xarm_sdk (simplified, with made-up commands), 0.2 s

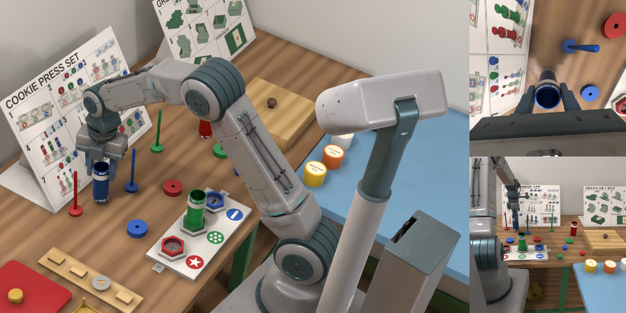R 606 32 97, 1 -1 -100, -91 -42 0, 44. Base. Camera -344 1019 1367, 39 -65 -65, -78 -61 13
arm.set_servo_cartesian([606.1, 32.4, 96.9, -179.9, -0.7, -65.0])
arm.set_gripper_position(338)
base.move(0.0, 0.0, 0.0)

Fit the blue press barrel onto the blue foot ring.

arm.set_servo_cartesian([577.9, 12.7, 130.8, -180.0, -0.7, -52.0])
arm.set_gripper_position(292)
